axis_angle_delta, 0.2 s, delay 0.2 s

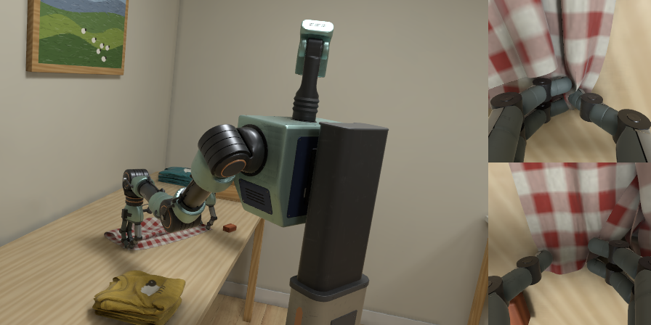R 674 -199 16, 0 0 -100, 99 15 0, 35, tips 0 -26 144, 12 26 146, -12 26 146. L 608 160 15, 0 0 -100, -100 -7 0, 0, tips 0 7 143, 12 -6 144, -12 -7 144. Base. Camera -729 905 646, 72 -66 -19, -65 -75 12

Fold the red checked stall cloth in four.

right position: -0.3 0.0 -0.5; rotation: -0.04 1.00 -0.02 0.6; gripper: 0.0; thumb: 0.0 2.1 -0.5; index: 0.0 -1.9 -0.4; middle: 0.0 -1.8 -0.5
left position: -0.1 0.0 -0.3; rotation: 0.05 1.00 0.03 0.3; gripper: 0.0; thumb: 0.0 -1.9 -1.1; index: 0.0 1.4 -0.6; middle: 0.0 1.4 -0.6
base: 0.0 0.0 0.0
